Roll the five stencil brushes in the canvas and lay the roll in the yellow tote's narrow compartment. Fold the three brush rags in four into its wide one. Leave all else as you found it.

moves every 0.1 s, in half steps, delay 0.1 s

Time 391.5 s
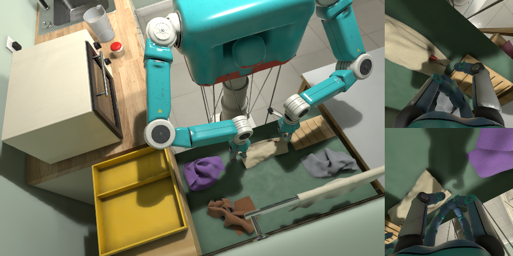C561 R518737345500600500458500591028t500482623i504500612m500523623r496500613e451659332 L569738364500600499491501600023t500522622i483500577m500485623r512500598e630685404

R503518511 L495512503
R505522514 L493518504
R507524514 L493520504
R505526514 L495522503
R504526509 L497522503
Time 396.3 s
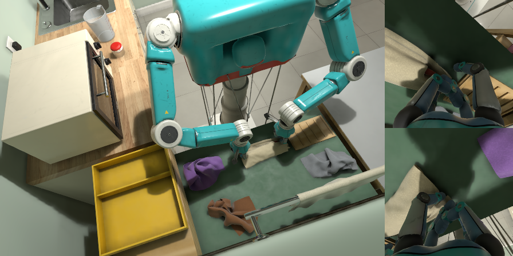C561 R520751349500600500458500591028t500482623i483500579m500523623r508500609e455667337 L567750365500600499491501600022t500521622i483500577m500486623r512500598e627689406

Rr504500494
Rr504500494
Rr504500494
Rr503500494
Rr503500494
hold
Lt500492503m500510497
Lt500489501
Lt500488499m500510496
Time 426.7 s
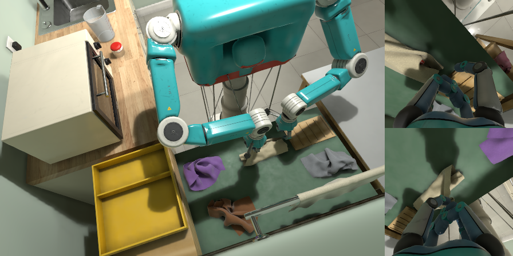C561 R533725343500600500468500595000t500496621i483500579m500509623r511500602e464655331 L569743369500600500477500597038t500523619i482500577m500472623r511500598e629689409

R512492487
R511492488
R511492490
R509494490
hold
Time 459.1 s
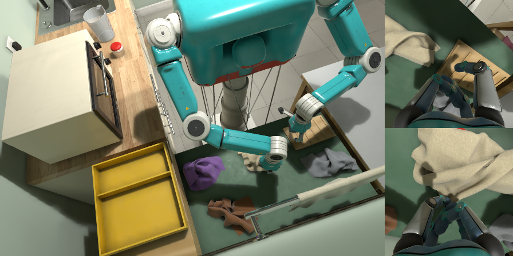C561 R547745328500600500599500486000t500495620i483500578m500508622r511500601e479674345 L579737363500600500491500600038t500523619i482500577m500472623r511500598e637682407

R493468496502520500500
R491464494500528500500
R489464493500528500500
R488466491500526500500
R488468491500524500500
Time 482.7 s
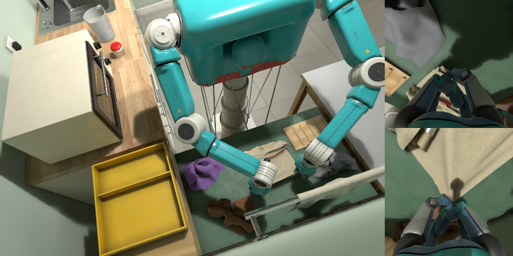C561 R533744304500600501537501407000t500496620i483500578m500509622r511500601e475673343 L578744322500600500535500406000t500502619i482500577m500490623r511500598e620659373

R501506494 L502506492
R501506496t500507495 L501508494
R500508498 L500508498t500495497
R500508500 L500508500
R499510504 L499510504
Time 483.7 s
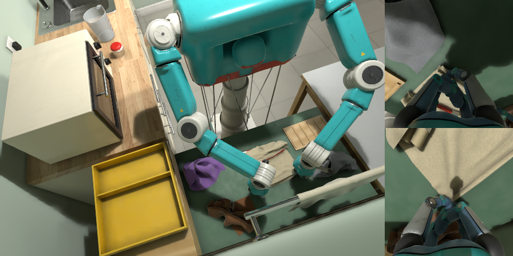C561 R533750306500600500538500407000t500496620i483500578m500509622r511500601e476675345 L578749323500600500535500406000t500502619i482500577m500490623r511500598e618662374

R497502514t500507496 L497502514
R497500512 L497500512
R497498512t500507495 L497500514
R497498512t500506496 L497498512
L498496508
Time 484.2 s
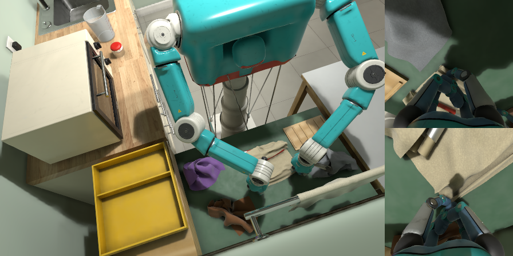C561 R532751309500600500537501407000t500496620i483500578m500509622r511500601e473677346 L577750326500600500535500406000t500502619i482500577m500490623r511500598e620662374

R499498504
hold
R500496502
hold
Lt500496497
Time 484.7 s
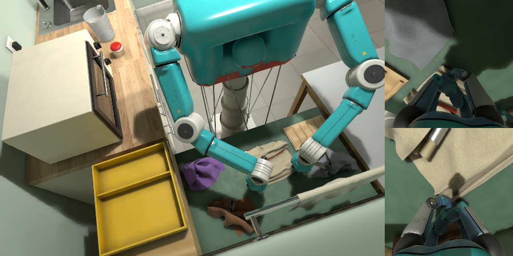C561 R532751310500600500538501407000t500496621i483500578m500509622r511500601e473677346 L577750327500600500535500406000t500502619i482500577m500490623r511500598e620662374

Lt500506501m500497500
hold
L500498502
Rt500507495 Lt500506501
Lt500506501
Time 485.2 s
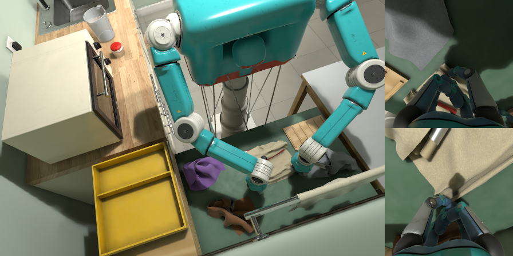C561 R532750310500600501538501407000t500496620i483500578m500509622r511500601e473677346 L577750327500600500535500406007t500508620i482500577m500487623r511500598e620662374

Lt500506501
Lt500506500
Lt500506500
Lt500506500
Lt500506500
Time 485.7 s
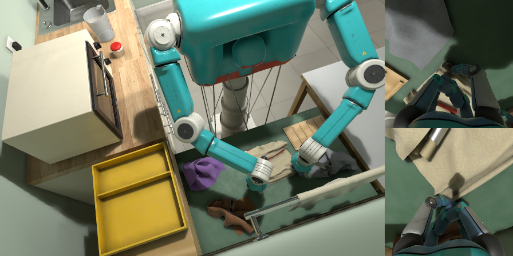C561 R532750310500600500538501407000t500496620i483500578m500509622r511500601e473677346 L577750327500600500535500406017t500517620i482500577m500487623r511500598e620662374

Rt500506496 Lt500506500
Lt500506500
Rt500507495 Lt500507500
Lt500506500
Rt500504497m500495498
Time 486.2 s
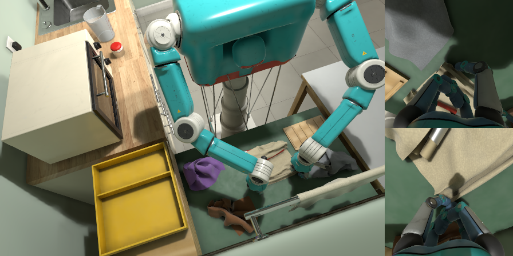C561 R532750310500600501538501407000t500496620i483500578m500508622r511500601e473677346 L577750327500600500535500406026t500527620i482500577m500487623r511500598e620662374

Rt500492501m500506500
hold
Rt500494501
Rt500499499m500506500
Rt500502498m500507500
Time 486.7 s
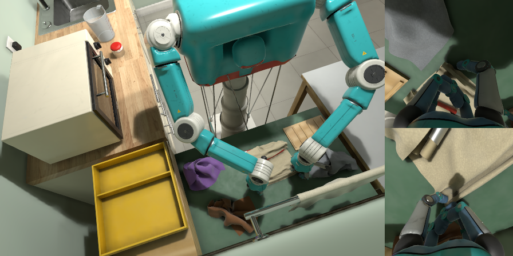C561 R532750310500600501538501407012t500489621i483500578m500514622r511500601e473677346 L577750327500600500535500406028t500529620i482500577m500487623r511500598e620662374

Rt500502498m500507501
Rt500502498m500508501
Rt500502498m500509501
Rt500502498m500509501
Rm500509501
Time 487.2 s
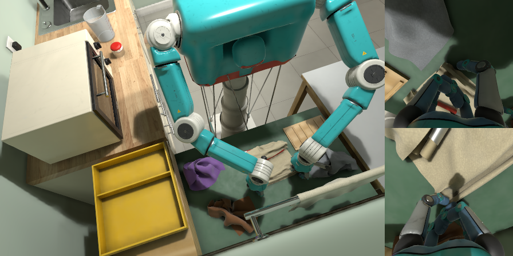C561 R532750310500600501538501407019t500492618i483500578m500525623r511500601e473677346 L577750327500600500535500406028t500529620i482500577m500487623r511500598e620662374

Rt500501499m500508501
Rm500506500
hold
hold
R500496498 L500494498
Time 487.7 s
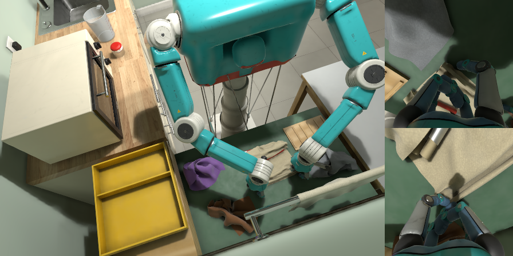C561 R532750310500600501538501407026t500493617i483500578m500533623r511500601e473677346 L577750327500600500535500406028t500529620i482500577m500487623r511500598e620662374

R501492494t500499501 L501492494
R501488494 L501490494
R499486496 L503486497
R499482498t500499501 L502480499
R498476500 L504476501
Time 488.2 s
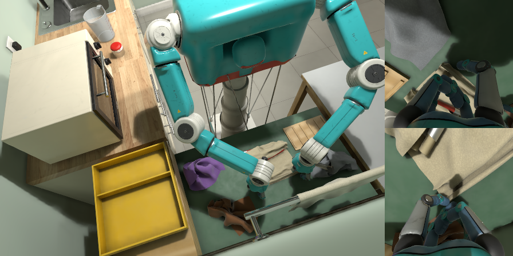C561 R532748308500600500538501407028t500492618i483500578m500533623r511500601e473676345 L577747325500600500535500406028t500529620i482500577m500487623r511500598e621660374

R494468499t500499501 L506468501
R492460500t500499501 L507460504
R494462500500494500500t500499501 L509462504500496500500
R491468502500486500500t500499501 L509468506500490500500
R490474506500476500500t500499501e479488486 L508476508502484500500
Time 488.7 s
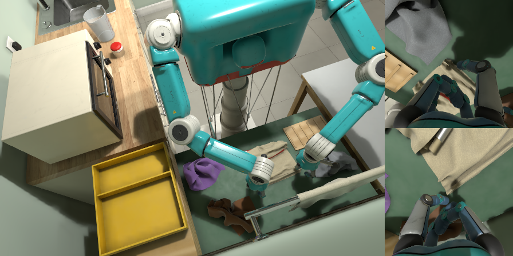C561 R530739308500600500542500409029t500491619i483500578m500533623r511500601e468674343 L580739326500600500538500408028t500529620i482500577m500487623r511500598e626655374

R490480508500466500500 L508480510502478500500
R488482513500462500500 L505484514500474500500
R487484519500464500500 L503486519500474500500
R485486525500466500500 L505486522500476500500
R485488525500468500500 L503488521500476500500
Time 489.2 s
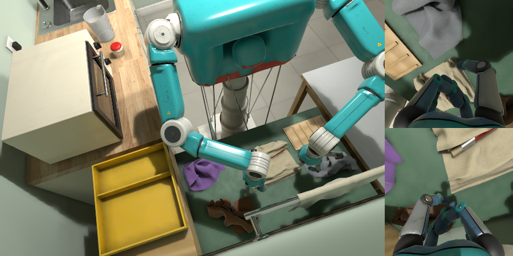C561 R527735312500600500570500428030t500490620i483500578m500533623r511500601e461673341 L581735330500600500558501419028t500529620i482500577m500487623r511500598e631654376

R485490525500470500500 L503492521500478500500
R487492528500472500500 L502492523500480500500
R485494527500474500500 L502494523500482500500
R487494526500476500500 L501496521500484500500
R488494524500478500500 L499496520500486500500
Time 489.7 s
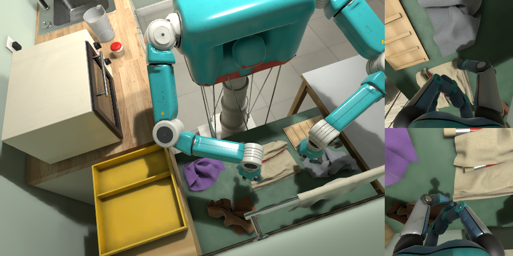C561 R523733318500600500586500449030t500490620i483500578m500533623r511500601e455673341 L582733335500600500573501431028t500529620i482500577m500487623r511500598e635655379

R488496524500480500500 L499496518500486500500e509496504
R492498514500488500500 L501496513
hold
L500498502500500500500
hold
R500496502t500492500m500492500
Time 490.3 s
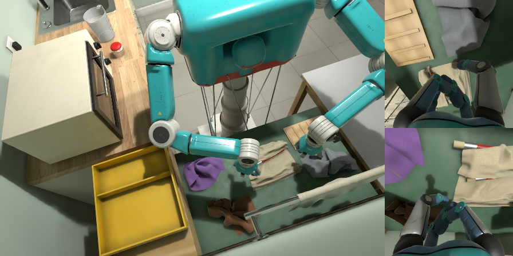C561 R522733321500600500591500457030t500490620i483500578m500533623r511500601e452673341 L582733338500600500577501436028t500529620i482500577m500487623r511500598e636654380

Rt500491500
Rm500492500
Rm500494500
hold
Rm500498500
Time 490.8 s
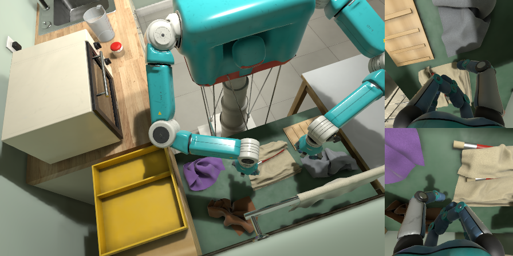C561 R522733321500600500590500457029t500481620i483500578m500524623r511500601e452673341 L582733338500600500577501436028t500529620i482500577m500487623r511500598e636654380

Rt500499501
hold
Rt500498502
Rt500497502
Rt500497502
Rt500497501
hold
Lt500493501m500503500
Lt500497503
Lt500497503
Lt500497503
Lt500495501
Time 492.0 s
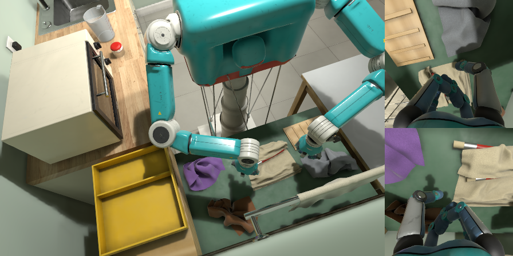C561 R522733321500600500590500457034t500477623i483500578m500523623r511500601e452673341 L582733338500600500577501436022t500525623i482500577m500490623r511500598e636654380

Lt500494500
Lt500492499
Lt500491498
Lt500491498
Lt500491497
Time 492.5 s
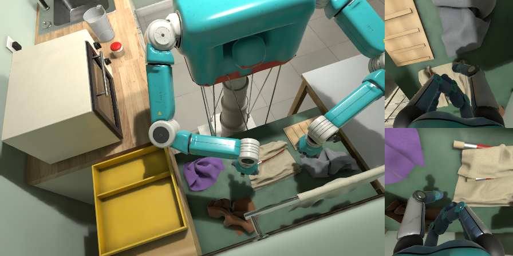C561 R522733321500600500590500457034t500477623i483500578m500523623r511500601e452673341 L582733338500600500577501436011t500514623i482500577m500490623r511500598e636654380

hold
hold
hold
R499498504500490500500 L497498503500494500500
R498498508500482500500 L496498507500490500500
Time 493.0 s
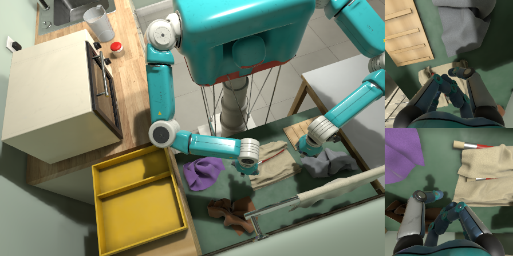C561 R522733322500600500592500460034t500477623i483500578m500523623r511500601e452673341 L582733338500600500578501437004t500507620i482500577m500490623r511500598e636654380

R498496510500480500500 L496496509500490500500
R498496510500478500500 L496496509500488500500
R498498510500478500500 L496498509500488500500
R499498510500478500500 L496498509500488500500
R499498510500476500500 L495498511500486500500
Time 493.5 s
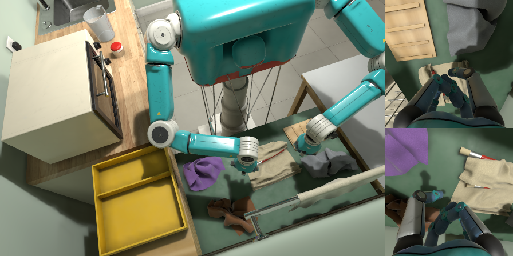C561 R521733324500600500598500480034t500477623i483500578m500523623r511500601e451672340 L581733340500600501584501446004t500507620i482500577m500490623r511500598e637655380

R498498510498474500500 L495498511500486500500
R497498512498474500500 L495498511500486500500
R499498512500472500500 L493498511498486500500
R499498512500470500500 L493498511498484500500
R497498514500470500500 L493500511500484500500
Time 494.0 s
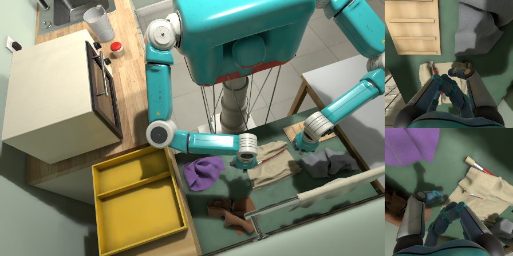C561 R521733326500600500600500504034t500477623i483500578m500523623r511500601e450670339 L580733343500600500590500457004t500507620i482500577m500490623r511500598e637657381

R497498514500470500500 L493500513500484500500
R498498514500468500500 L493498513500482500500
R498500516500466500500 L493498513500482500500
R498500516500464500500 L492500514500482500500
R496500515500464500500 L490500514500480500500
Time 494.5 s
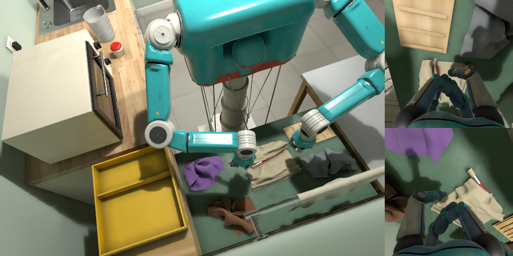C561 R520734330500600500594500534034t500477623i483500578m500523623r511500601e449669338 L578734346500600500596500473004t500507620i482500577m500490623r511500598e637659383

R497498514500464500500 L490500514500480500500
R498500516500464500500 L490500514500480500500
R498500516500462500500 L492500514500480500500
R498500516498462500500 L492500514500480500500
R498500516498462500500 L490500514500480500500
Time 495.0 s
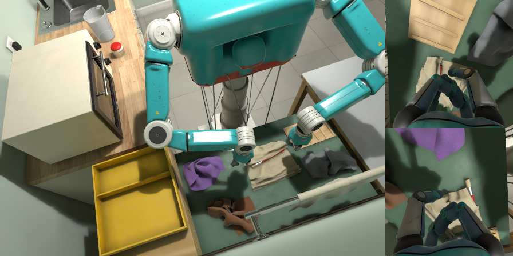C561 R520735334500600500576500565034t500477623i483500578m500523623r511500601e449667337 L575734349500600500600500492004t500507620i482500577m500490623r511500598e636662384

R498502516500462500500 L490502514500480500500
R498502516500464500500 L490504514500480500500
R498504516500464500500 L490504514500480500500
R498504516500464500500 L488504513500482500500
R498504516500466500500 L488504513500482500500
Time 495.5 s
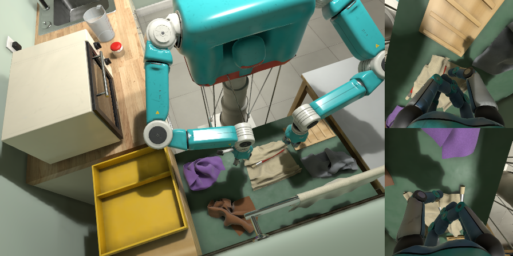C561 R519736338500600500545500589034t500477623i483500578m500523623r511500601e449665336 L572736353500600500599500513004t500507620i482500577m500490623r511500598e635666386

R498504514500468500500 L491504512498482500500
R498506514500468500500 L491506512498482500500
R500506515500468500500 L491506512500484500500
R500504515500470500500 L491506512500484500500
R499504512500472500500 L491506510500484502500
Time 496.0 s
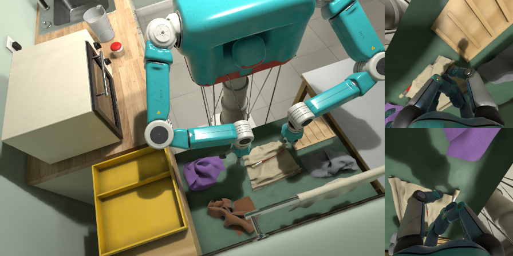C561 R519738342500600500519500598034t500477623i483500578m500523623r511500601e450664335 L570738356500600500596500528004t500507620i482500577m500490623r511500598e634669388

R499504512500474500500 L491506510500486502500
R499506512500476500500 L491504510500488500500
R499506512498476500500 L491504510500488500500
R499504512498476500500 L494504509500488500500
R499504510500478500500 L494504509500488500500
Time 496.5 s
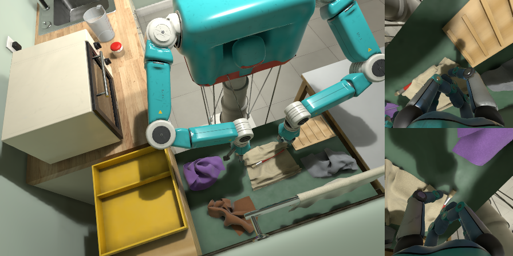C561 R519740345500600500494500600034t500477623i483500578m500523623r511500601e451664335 L568740358499600500591501541004t500507620i482500577m500490623r511500598e632672389

R500504508500480500500 L494506509500488500500
R499504510500480500500 L492506508500488500500
R499504510500480500500 L494504509500490500500
R499502506500488500500 L497500505500494500500
R500498502
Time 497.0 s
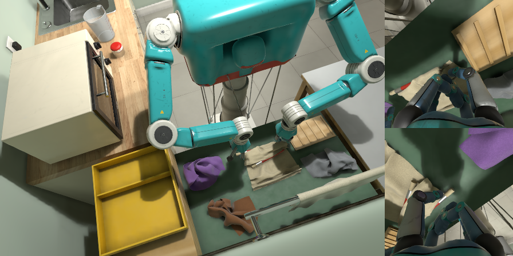C561 R519742347500600500475500597034t500477623i483500578m500523623r511500601e452663334 L566742360499600500587501550004t500507620i482500577m500490623r511500598e631675391

hold
L500498502
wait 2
R500508500 L500506500
R500518500 L500516498
R500522502 L500522498
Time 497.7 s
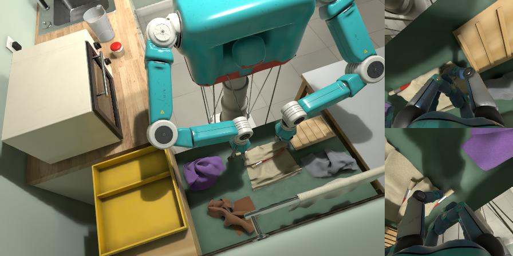C561 R519744347500600500475500597034t500477623i483500578m500523623r511500601e452664335 L566743360499600500586501550004t500507620i482500577m500490623r511500598e630676391

R500524502 L500522500
R500524502 L500520500
R500520502 L500518502
R500514500 L501514502
R500510500 L500508502
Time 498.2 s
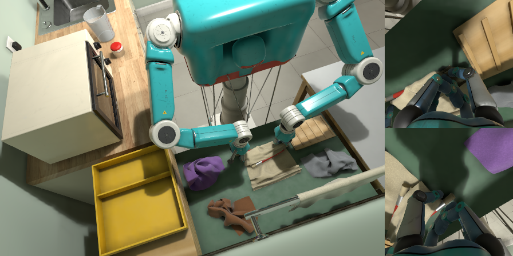C561 R519750347500600500475500597034t500477623i483500578m500523623r511500601e453667337 L566749360499600500586501550004t500507620i482500577m500490623r511500598e629678392

R500504502 L500504500
hold
hold
hold
Rt500508503m500494501
